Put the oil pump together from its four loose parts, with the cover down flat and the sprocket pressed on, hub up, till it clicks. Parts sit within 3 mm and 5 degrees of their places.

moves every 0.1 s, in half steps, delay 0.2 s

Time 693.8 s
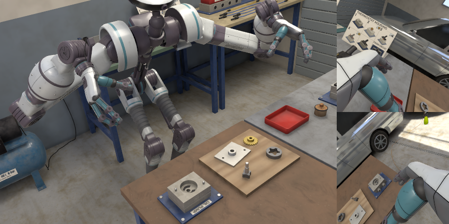C532 R445637486580559502473539412119t521486652i530630654m506630655e327669543 L607637554469561427405488531119t521513652i530370654m506370654e618680685

hold
Ri499500500m500498500
Ri497500500m500476498
Ri494500500m501446482
Ri493500499m502433454
Rm502451448
Rm502479463
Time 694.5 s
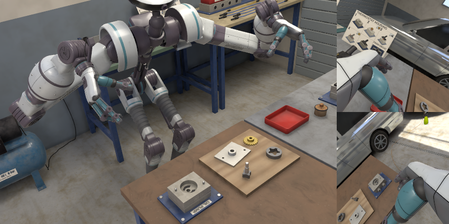C532 R445637486580559502473539412103t521486652i526629653m506589645e327669543 L607637554469561427405488531119t521513652i530370654m506370654e618680685

Rm501495485
Rm501498492
Rm500499494
Re508510496
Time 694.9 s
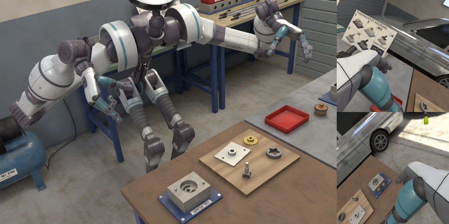C532 R445637486580559502473539412084t521486652i522625654m508555599e327669543 L607637554469561427405488531119t521513652i530370654m506370654e618680685

Re519526489
Re529536483
Re533540480
Re535540480
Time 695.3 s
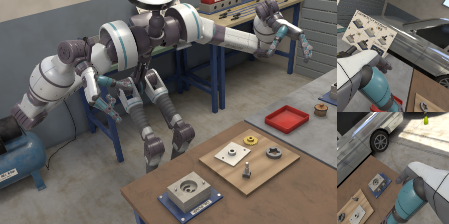C532 R445637487580559502473539412083t521486652i522625654m508554593e329672542 L607637554469561427405489531119t521513652i530370654m506370654e618680685

Re539540480
Re541540480
Re545540478
Re547538478
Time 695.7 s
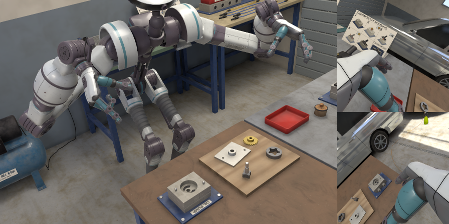C532 R445637487581559502474539412083t521486652i522625654m508554593e336680538 L607637554469561427405489530119t521513652i530370654m506370654e618680685

Re549538478
R504500500t500502501i499497501e541528480
R512502499500498502500t500505501i499494500e513502487
R528502499498498504500t500509501i500491500e482468495
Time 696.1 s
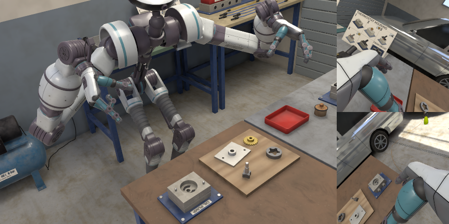C532 R445637486581559502474539412083t521486652i522625654m508554593e346689534 L607637554469561427405489530119t521513652i530370654m506370654e618680685

R550504495496496506500t500511501i500491499e458430494
R566504495496492506500t500512501e469420482
R576508494494490508500i500495499
R580508492494490508500t500504498i500493500e510438459
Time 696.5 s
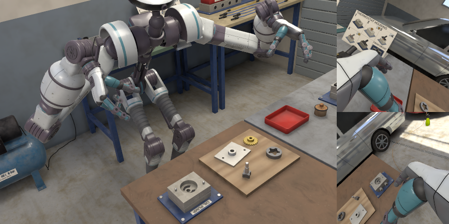C532 R453638486578562503474537411066t522497655i522613655m508554593e344683532 L607637554469561427405489531119t521513652i530370654m506370654e618680685

R580508492494490508500t500506499
R580508492493490510500t500508500i500494500
R586510494493488510500t500501500i500499500
R596514491493486512500t500508500i501491500m500500498
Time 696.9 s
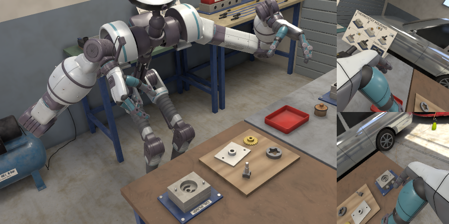C532 R469640485573568507479532408054t522506653i521606655m508554593e346669523 L607637554469561427405489530119t521513652i530370654m506370654e618680685

R606516491491484514500t500499500i500499500m500501500
R612516492489482519500t500503500i500499500e603484441
R612516492487482519500t500503500m500500501e599474447
R610516492487482519500
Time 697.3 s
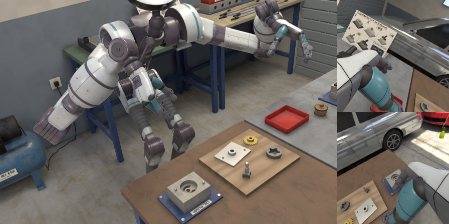C532 R489644483564576510486524404047t522510653i522601655m508554592e366670510 L607637554469561427405489530119t521513652i530370654m506370654e618680685

R610520492489480519500e602482461
R612522492489480519500e590464465
R610524490487482519500e591466471
R608526493487482519500
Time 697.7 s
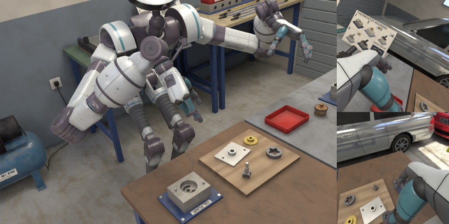C532 R512648482551585512497515401045t522513653i522602655m508554593e388665500 L607637554469561427405489530119t521513652i530370654m506370654e618680685

R608530493489480519500
R608532493489480519500
R608534493489482517500
R606538495489482517500
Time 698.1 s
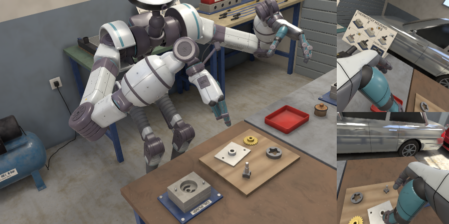C532 R534654480535593511510508401045t522513653i522602655m508554593e409659495 L607637554469561427405489530119t521513652i530370654m506370654e618680685

R604544493489484517500
R602550493489484515500
R598556495489484513500e585504512
R586564496491486512500e575512514
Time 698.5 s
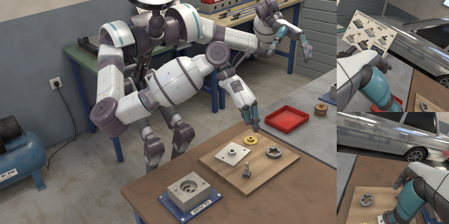C532 R555662478521597507521502402045t522514653i522602655m508554593e430656494 L607637554469561427405489530119t521513652i530370654m506370654e618680685

R576572496493488510500e563516517
R554570497492490508500e543520514
R532564498494492506500
R514552499
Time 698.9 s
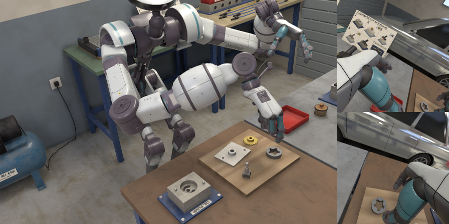C532 R573675477511599503531499405044t522514653i522602655m508554593e446657497 L607637554469561427405488530119t521513652i530370654m506370654e618680685

R506532500
R502516500
R500506500
hold
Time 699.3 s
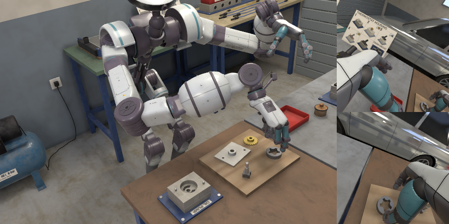C532 R576685477509600501534498406044t522514653i522602655m508554593e449660498 L607637554469561427405488531119t521513652i530370654m506370654e618680685

hold
R498508500
R496520502
R496532502498498500500
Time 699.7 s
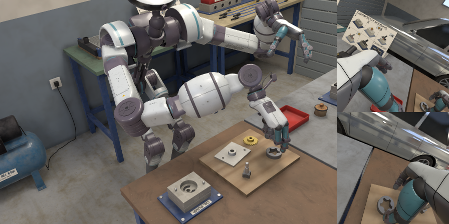C532 R576685477509600501534498406044t522514653i522602655m508554593e449661498 L607637554469561427405488531119t521513652i530370654m506370654e618680685

R498538502
R500536500
R502530500
R502520500
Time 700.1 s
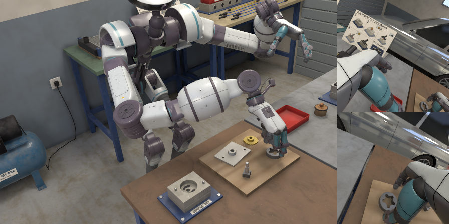C532 R575692478509600501535497406044t522514653i522602655m508554593e448664499 L607637554469561427405488531119t521513652i530370654m506370654e618680685

R500512500
R500506500
hold
hold
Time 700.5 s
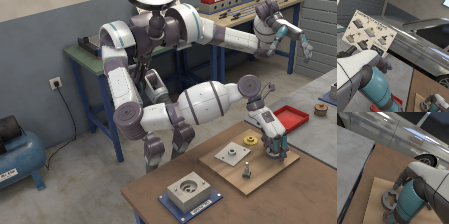C532 R575696478509600501534498406044t522514653i522602655m508554593e447666499 L607637554469561427405488531119t521513652i530370654m506370654e618680685

hold
Rt500503500i500497500
Rt500505500i500495500
hold
Rt500504500i500495500
Rt500504500i500495500
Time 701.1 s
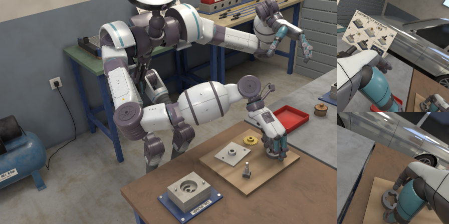C532 R575696478509600501534497406040t522517653i522599655m508554593e447666499 L607637554469561427405488531119t521513652i530370654m506370654e618680685

Ri500495500
Rt500504500i500495500
Rt500504500i500501500
Rt500503500i500496500m500500499
Rt500509499i501489499m500500497
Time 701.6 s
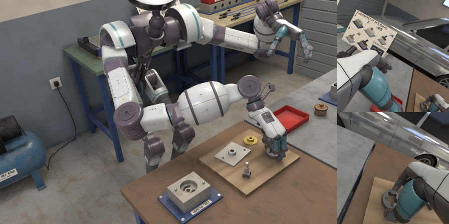C532 R575696478509600501534497406033t522521654i522595655m508554593e447666499 L607637554469561427405488531119t521513652i530370654m506370654e618680685

Rt501515497i502482497m500499496
Rt501517497i502482497m500500496
R500494500t501519496i502481496m500500496
R500486500t501519497m500500496
R494474498m500500496
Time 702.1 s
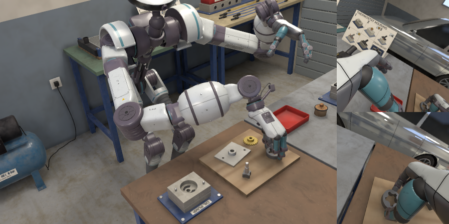C532 R575696478509600501534497406031t521522653i522592655m508554588e447666499 L607637554469561427405488531119t521513652i530370654m506370654e618680685

R486460493500502500500m500500496
R467448482500504502500e480480491
R444446471500504502500m500500496e465480488
R426450462500506504500
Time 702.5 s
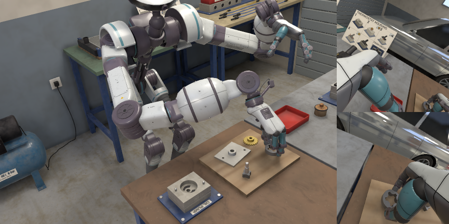C532 R573690476509600500534497406031t521522653i522592655m508554583e446663498 L607637554469561427405488531119t521513652i530370654m506370654e618680685

R414458454498508504500
R407466451500508504500m500501498
R403472449500508506500
R403476449500508506500
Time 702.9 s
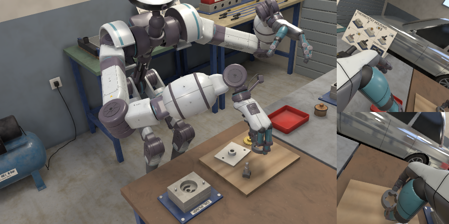C532 R557680468507600499529497404031t521522653i522592655m508554580e436659495 L607637554469560427406488531119t521513652i530370654m506370654e618680685

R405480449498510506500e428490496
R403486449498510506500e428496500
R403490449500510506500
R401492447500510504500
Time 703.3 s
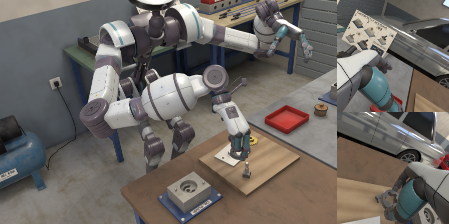C532 R537676457503600498523497403031t521522653i522592655m508555579e420656493 L607637554469560427406488531119t521513652i530370654m506370654e618680685

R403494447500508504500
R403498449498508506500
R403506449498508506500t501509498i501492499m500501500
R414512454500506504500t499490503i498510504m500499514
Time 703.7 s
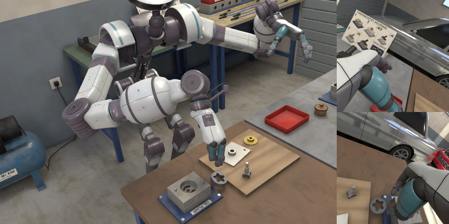C532 R516674446500600498517498401006t522539651i524575651m508555579e404654494 L607637554469560427406488531119t521513652i530370654m506370654e618680685

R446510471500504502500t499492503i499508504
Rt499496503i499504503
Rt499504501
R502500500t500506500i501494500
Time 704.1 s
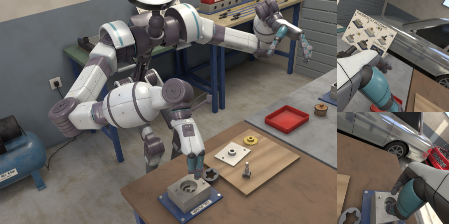C532 R501676438498600497513498401014t522534653i523581655m509554591e391653496 L606637554469561427405489531119t521513652i530370654m506370654e618680685

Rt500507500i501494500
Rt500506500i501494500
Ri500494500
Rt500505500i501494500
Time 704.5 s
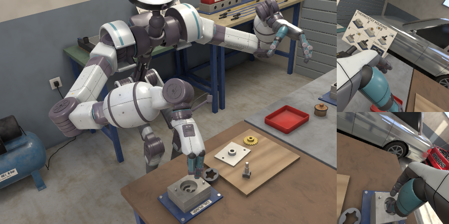C532 R502676438498600497513498401003t522541653i524575655m508554593e391653496 L607637554469561427405488531119t521513652i530370654m506370654e618680685

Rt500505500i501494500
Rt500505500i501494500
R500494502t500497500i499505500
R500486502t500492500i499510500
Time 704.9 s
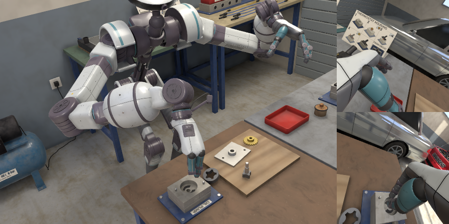C532 R502676438498600497513498401000t522547654i525568656m508554593e391653496 L607637554469561427405488531119t521513652i530370654m506370654e618680685

R504486508502496496500t500488500i498515500
R509496516504490492500t500488500i498518500
R511508523503484490500t500488500i498513499
R513514527505482486500t500488500i499510499
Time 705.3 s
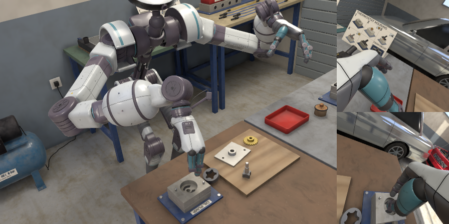C532 R502674439500600498515498401007t522538654i524577656m508554593e391652496 L607637554469561427405488531119t521513652i530370654m506370654e618680685

R513516527507480484500t500488500i499509499
R511520523507478484500t500488499i499511499
R511520521507478484500t500489500i499511500
R511520519507478482500t500491500i499508500
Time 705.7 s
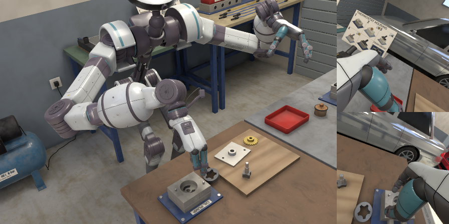C532 R506677445509600502528500404029t521524654i522592655m509554593e386655498 L607637554469561427406488531119t521513652i530370654m506370654e618680685

R509520518507478482500t500495500i500505500
R509524518507478484500
R511526517507478484500
R513530515507478482500
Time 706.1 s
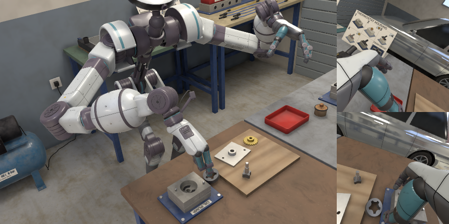C532 R508681450519598509543500410043t521514653i521602655m508554593e380659501 L607637554469561427406488531119t521513652i530370654m506370654e618680685

R511530513505480484500
R508528510505484488500
R508528508504490492500
R506526506504494494500
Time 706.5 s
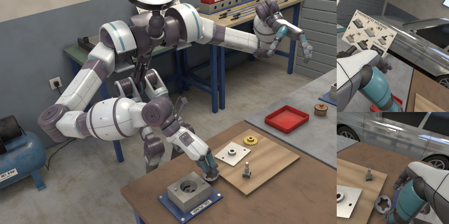C532 R511687453528595516556498417044t521514653i522602655m508554593e375663504 L607637554469561427406488531119t521513652i530370654m506370654e618680685

R504518504
hold
hold
hold
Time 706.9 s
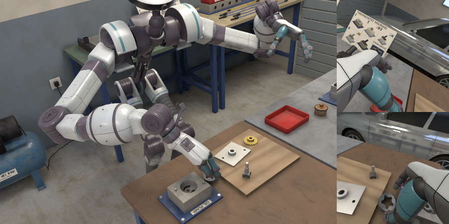C532 R512691454530593519559497420044t521514653i522602655m508554593e374666505 L607637554469561427405488531119t521513652i530370654m506370654e618680685

R502506502
R504512502
R508520504
R508524504
R508522504
